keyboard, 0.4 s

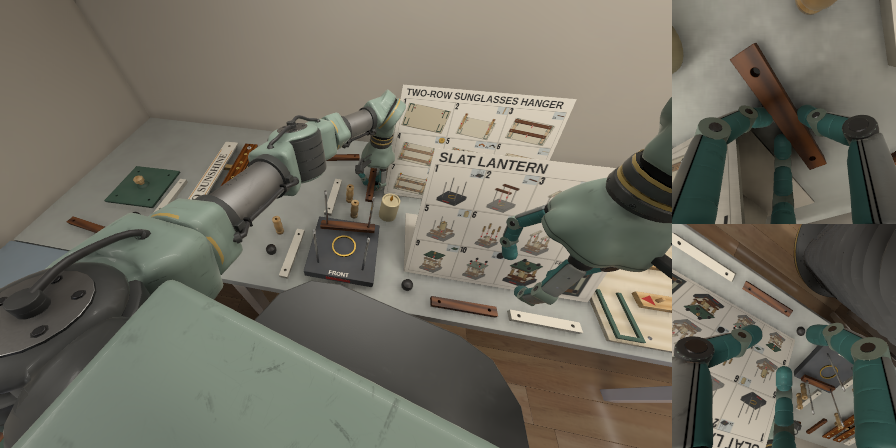R 263 307 142, 0 100 0, -99 0 13, 48, tips 0 -32 147, 28 16 147, -28 16 147. L 119 562 571, 0 100 0, -98 -1 19, 26, tips 0 23 147, 16 -11 147, -17 -11 146. Base. Head 24 54. Camera 1377, 0 81 59, 100 0 0

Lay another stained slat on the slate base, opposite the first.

L> a25 r64 s4 e13 x18 index 0 0 -1 middle -1 0 0
